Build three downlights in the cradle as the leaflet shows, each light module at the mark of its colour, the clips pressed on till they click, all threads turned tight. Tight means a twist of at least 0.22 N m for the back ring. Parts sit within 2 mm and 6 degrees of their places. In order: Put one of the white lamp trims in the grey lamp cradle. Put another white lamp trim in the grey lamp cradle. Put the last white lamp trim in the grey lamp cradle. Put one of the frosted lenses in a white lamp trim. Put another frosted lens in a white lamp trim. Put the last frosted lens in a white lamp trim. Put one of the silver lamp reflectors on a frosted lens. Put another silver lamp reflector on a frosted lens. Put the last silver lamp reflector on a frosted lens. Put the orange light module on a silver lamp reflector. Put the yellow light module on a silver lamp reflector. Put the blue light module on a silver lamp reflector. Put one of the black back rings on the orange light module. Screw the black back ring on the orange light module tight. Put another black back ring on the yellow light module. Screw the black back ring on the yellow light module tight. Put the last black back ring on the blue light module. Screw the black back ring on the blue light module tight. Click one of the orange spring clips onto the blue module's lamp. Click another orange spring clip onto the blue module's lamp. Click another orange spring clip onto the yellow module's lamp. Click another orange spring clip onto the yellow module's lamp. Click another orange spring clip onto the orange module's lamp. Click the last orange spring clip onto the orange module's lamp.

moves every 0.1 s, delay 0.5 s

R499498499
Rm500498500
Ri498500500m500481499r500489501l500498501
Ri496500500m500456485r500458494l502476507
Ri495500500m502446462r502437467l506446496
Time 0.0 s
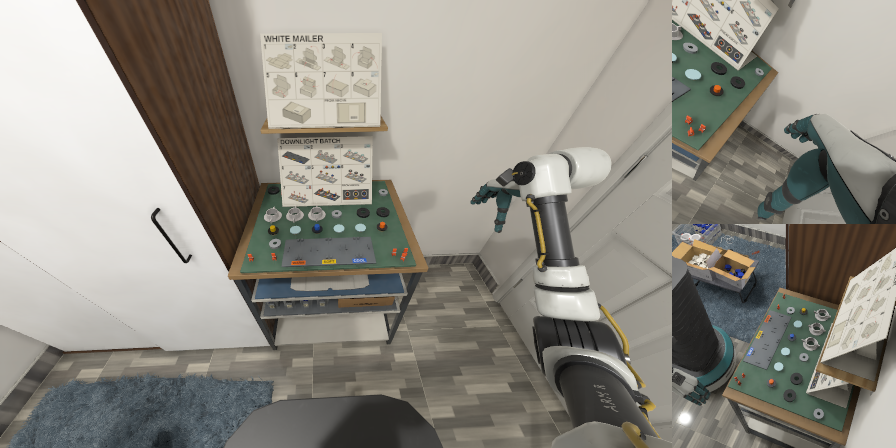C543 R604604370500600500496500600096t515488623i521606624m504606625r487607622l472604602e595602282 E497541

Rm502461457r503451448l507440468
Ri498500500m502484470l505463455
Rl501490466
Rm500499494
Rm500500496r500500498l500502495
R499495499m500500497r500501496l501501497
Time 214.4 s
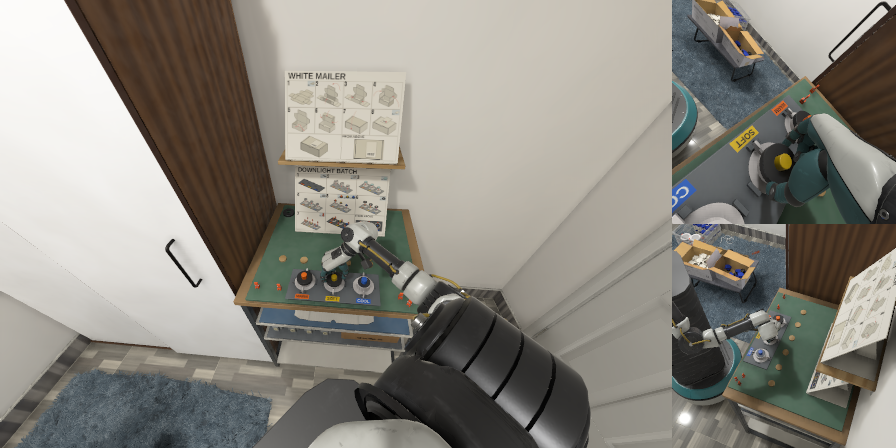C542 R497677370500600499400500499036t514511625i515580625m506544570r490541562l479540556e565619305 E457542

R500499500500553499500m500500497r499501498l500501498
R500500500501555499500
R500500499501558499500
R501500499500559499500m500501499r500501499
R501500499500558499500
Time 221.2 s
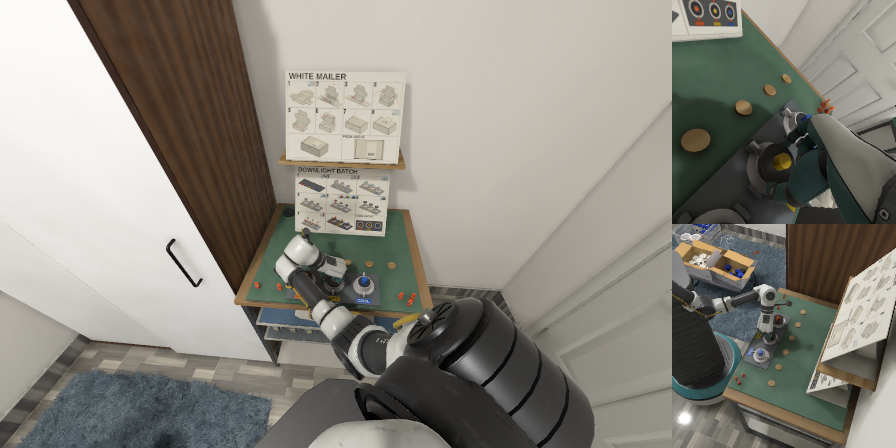C542 R498678370500600500599500514036t514510624i515580625m506544564r490541557l478542551e512632296 E457542

R500498498500444500500m500500506l501498503
R500498499501442500500t501502500m500500506r499501505l501499505
R499498499501443501500m500500505r500500505
R499498500500443501500m500500504r500499505l500500503
R499498500500443500500r500499503
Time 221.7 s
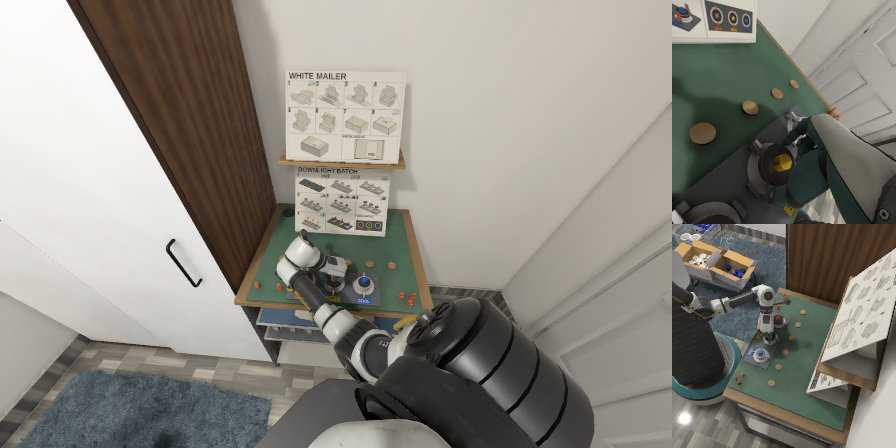C542 R499677370500600499591500540043t514506624i515584625m506544565r490541557l478541552e518635289 E457542

R499499500500443500500l500500502
R498499499500443501500
R498498499500445501500
R498498499500448501500
R498498499499450501500
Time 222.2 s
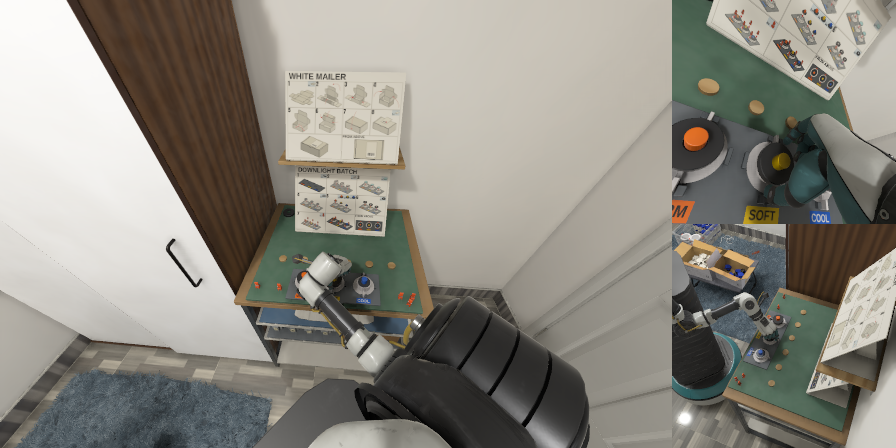C542 R498677371501600499507501600042t515507624i515586625m506544574r490540566l479539558e542637281 E457542

R499499499499451501500
R499498500499452501500
R499498500499453501500
R499497500499453501500
R499498499499451500500
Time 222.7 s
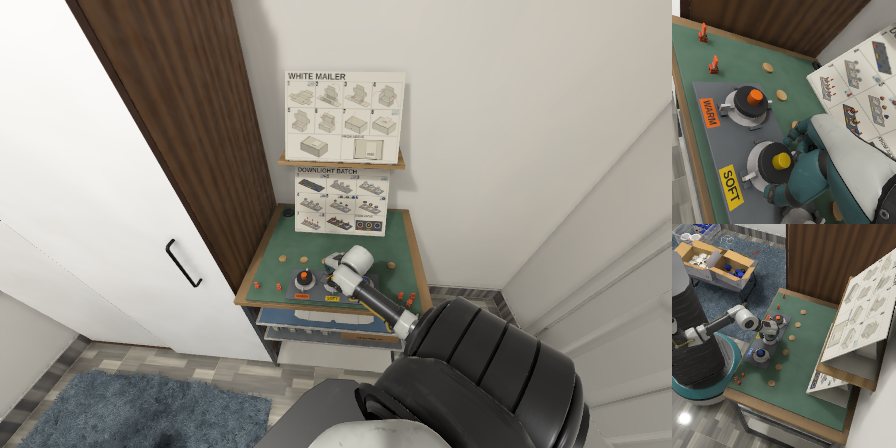C542 R497677371501600501431500572042t515507624i515586625m506544574r490540566l479539560e565626292 E457542

R499498499499448500500
R498498498499454501500
R499499498499472501500
R500501498
R501501499
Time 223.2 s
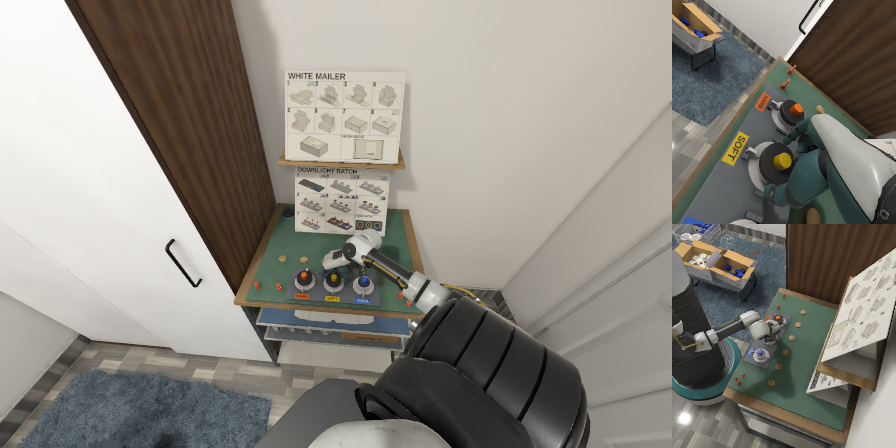C542 R497678370500600501400500498042t515507624i515586625m506544574r490540566l479539560e562619308 E457542

R500500499
hold
hold
hold
hold
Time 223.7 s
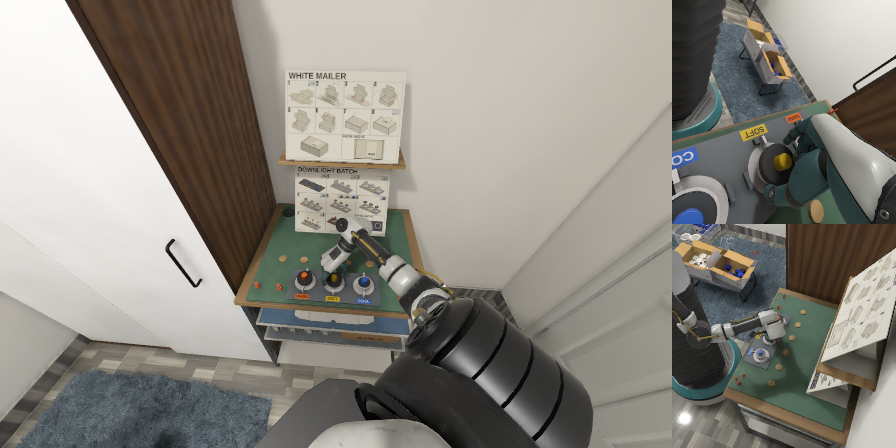C542 R498678370500600500414500450042t515507624i515586625m506544574r490540566l479539560e550620314 E457542

R500498499
R500497498
hold
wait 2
Rt500505500i500495500
hold
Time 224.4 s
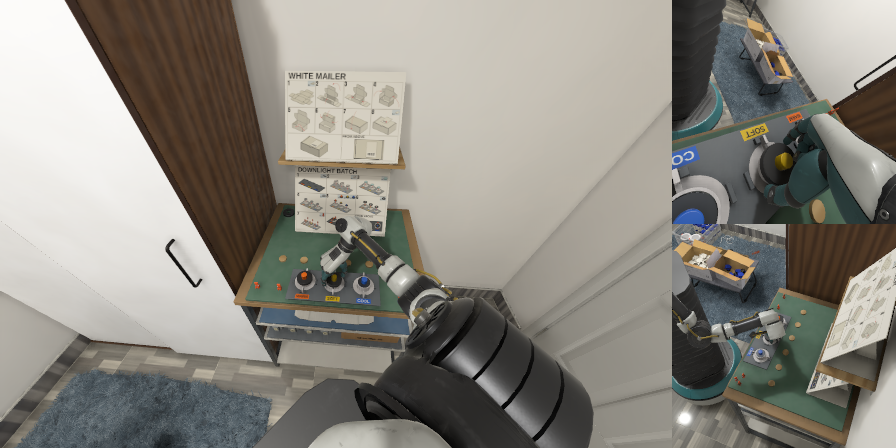C542 R497678370500600500413500450042t515507624i515586625m506544574r490540566l479539560e550620314 E457542

Ri500495500
Rt500499500i500495500
Rt500504500
Rt501514499i501487499m500500498r500500498l500500498
Rt501525496i502478496m500500497r500500497
Rt502527496i503475495m500500497r500500497l501500497
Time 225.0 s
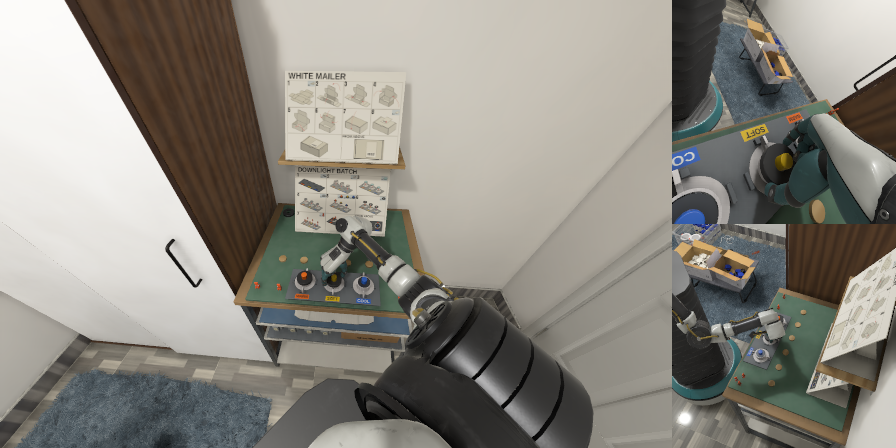C542 R497678370500600500413500450037t515510624i515582626m506544574r490540566l479539560e550620314 E457542

R499498499500504500500t502529495i503473494m500500497r500500497
R499498499500514500500m500500497r500500497l501501498
R500498499500522500500m500500497r500500497l501501498
R500498499500526500500m500500497r500500497l500500498
R499498499500526500500m500500497l500500498
R499499499501527500500t504528495m500500497r500501497l500500498
